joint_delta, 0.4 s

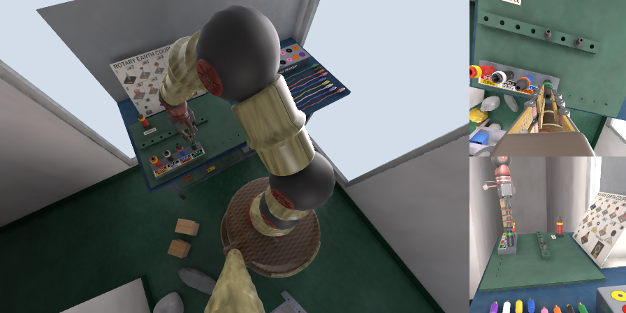R joints -16 6 30 104 -1 38 1, 509 140 1010, 3 0 -100, 28 -96 1, 15. Torso joints 268. Camera 29 164 1737, 36 -20 -91, -48 -88 0

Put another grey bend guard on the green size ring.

R501506506500500488499494
